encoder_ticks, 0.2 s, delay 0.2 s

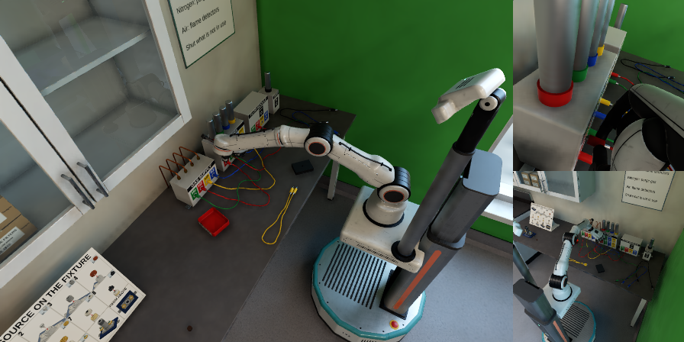R joints -15 53 57 -67 82 104, 847 45 937, 33 0 -94, -2 -100 -1, 0, tips 22 53 152, 26 81 156, 9 64 89, -14 60 80, -31 59 72. Torso joints 507. Base. Camera 70 903 2049, 39 -55 -73, -86 -51 -7
1883,2650,2694,1285,2985,3232,0,22,53,152,26,81,156,9,64,89,-14,60,80,-31,59,72,507,0,0,2048

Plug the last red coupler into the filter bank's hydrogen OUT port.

1882,2673,2649,1282,3001,3205,1,30,82,135,33,50,134,9,64,89,-15,62,79,-30,59,73,507,0,0,2048
